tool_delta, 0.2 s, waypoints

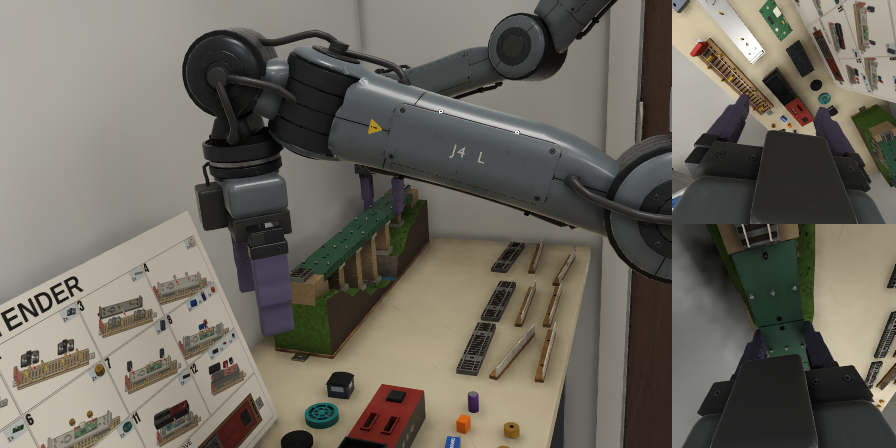R 61 392 1290, 0 100 0, 91 0 -41, 53. L -92 252 571, 0 100 0, -31 0 95, 94. Base. Camera 516, -3 31 95, 100 9 0

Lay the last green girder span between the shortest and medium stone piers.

R500500501500500500513 L500500500
